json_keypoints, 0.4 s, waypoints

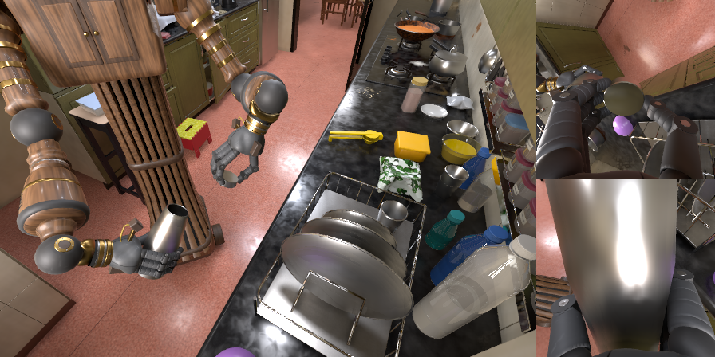R 619 66 98, -11 79 -61, 96 24 14, 37, tips 0 -34 143, 23 21 145, 0 21 145, -23 20 145. L 527 256 226, 10 -53 -84, -3 84 -53, 51, tips 0 32 144, 23 -28 146, 0 -36 147, -23 -26 146. Camera 1033 183 721, -66 24 -71, 33 94 0
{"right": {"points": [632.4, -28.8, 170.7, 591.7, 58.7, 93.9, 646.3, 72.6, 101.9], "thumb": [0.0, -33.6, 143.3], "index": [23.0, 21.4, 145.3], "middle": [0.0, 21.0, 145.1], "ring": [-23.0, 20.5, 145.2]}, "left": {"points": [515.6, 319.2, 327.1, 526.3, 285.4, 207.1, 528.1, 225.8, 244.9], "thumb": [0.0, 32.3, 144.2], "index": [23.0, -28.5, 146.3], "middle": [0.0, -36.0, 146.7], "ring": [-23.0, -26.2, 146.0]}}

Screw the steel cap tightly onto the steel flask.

{"right": {"points": [632.5, -29.0, 171.1, 598.7, 60.3, 95.3, 639.4, 70.7, 101.3], "thumb": [0.0, -5.2, 134.9], "index": [23.0, 3.9, 140.0], "middle": [0.0, 4.9, 140.8], "ring": [-23.0, 2.7, 140.2]}, "left": {"points": [540.1, 236.9, 358.1, 557.7, 189.3, 245.7, 576.2, 148.2, 280.5], "thumb": [0.0, 0.9, 132.3], "index": [23.0, -11.5, 141.5], "middle": [0.0, -12.4, 141.7], "ring": [-23.0, -11.6, 142.0]}}
